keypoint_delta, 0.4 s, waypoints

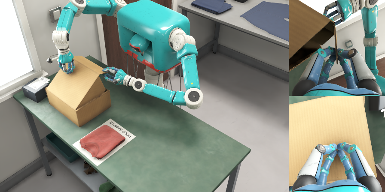R -445 1034 1451, 0 100 1, 14 -1 99, 6, tips 0 -9 123, 9 0 124, 0 11 124, -9 0 123. L -244 1032 1438, -90 -15 41, -2 -92 -38, 0, tips 0 7 122, 8 0 123, 0 -7 122, -8 0 123. Base. Camera 1257, -2 64 76, 100 3 0

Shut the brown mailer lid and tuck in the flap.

R500500500500500504499500495t500500500i500500500m500499500r500500500 L493520493507491510503484502t500475480i466502468m499530473r536502466 B500500500
